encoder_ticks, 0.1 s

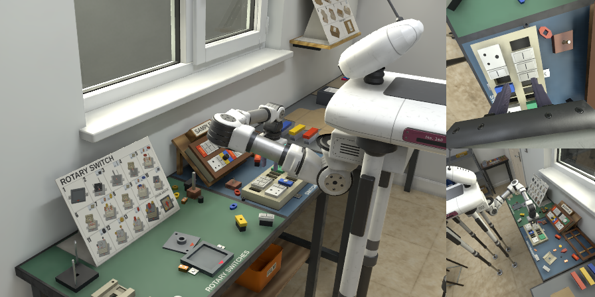R joints -19 105 92 119 78 81 -2, 562 -278 120, 1 -1 -100, 99 -11 1, 42. Torso joints 665. Base. Camera -72 1303 971, 43 -80 -42, -88 -48 3
1830,3248,3094,3402,2932,2965,2021,42,665,0,0,2048

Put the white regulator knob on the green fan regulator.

1722,3242,3071,3477,2932,2977,2057,42,665,0,0,2048
